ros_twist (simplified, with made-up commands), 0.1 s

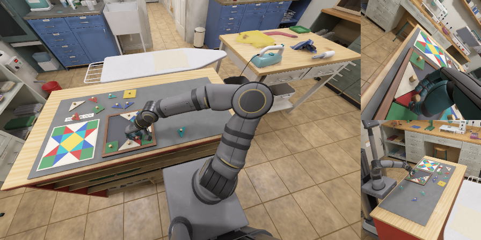R 328 279 42, -1 2 -100, 30 95 1, 22, tips 13 22 105, 18 56 105, 3 56 105. Base. Head -14 54. Camera 10 141 574, 56 -14 -81, -25 -97 0

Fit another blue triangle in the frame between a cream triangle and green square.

twist: {linear: {x: 0.003, y: 0.010, z: 0.080}, angular: {x: 0.00, y: 0.00, z: 0.00}}
gripper: {position: 0.021}
thumb: {thumb_x: 0.000, thumb_y: 0.000, thumb_z: 0.000}
index: {index_x: 0.000, index_y: 0.000, index_z: 0.000}
middle: {middle_x: 0.000, middle_y: 0.000, middle_z: 0.000}
cmd_vel: {linear: {x: 0.000, y: 0.000}, angular: {z: 0.00}}
head: {pan: 0.00, tilt: 0.00}
